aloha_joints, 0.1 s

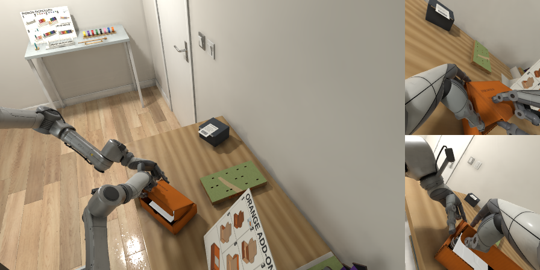R joints 32 29 -69 117 -8 -61 60, 539 41 110, 29 19 -94, 79 50 35, 17, tips 15 28 134, 16 74 136, 7 47 77, -11 44 68. L joints 24 49 -63 104 9 -15 133, 571 85 69, 2 -93 -36, -93 -15 34, 68, tips 9 6 134, 16 -109 135, 7 -47 80, -11 -43 71. Torso joints 851. Base. Camera 497 -608 908, 30 69 -66, 90 -43 -4
[0.412, 0.851, -1.102, 1.824, 0.150, -0.261, 2.313, 0.65, 0.009, 0.006, 0.134, 0.016, -0.109, 0.135, 0.007, -0.047, 0.080, -0.011, -0.043, 0.071, 0.558, 0.508, -1.203, 2.037, -0.132, -1.073, 1.048, 0.16, 0.015, 0.028, 0.134, 0.016, 0.074, 0.136, 0.007, 0.047, 0.077, -0.011, 0.044, 0.068, 0.851, 0.000, 0.000, 0.000]

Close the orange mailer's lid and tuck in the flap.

[0.412, 0.851, -1.102, 1.824, 0.150, -0.261, 2.313, 0.65, 0.009, 0.006, 0.134, 0.016, -0.109, 0.136, 0.007, -0.047, 0.080, -0.011, -0.043, 0.070, 0.528, 0.508, -1.199, 2.021, -0.191, -1.027, 1.059, 0.14, 0.016, 0.029, 0.134, 0.016, 0.073, 0.136, 0.007, 0.047, 0.079, -0.011, 0.043, 0.069, 0.851, 0.000, 0.000, 0.000]
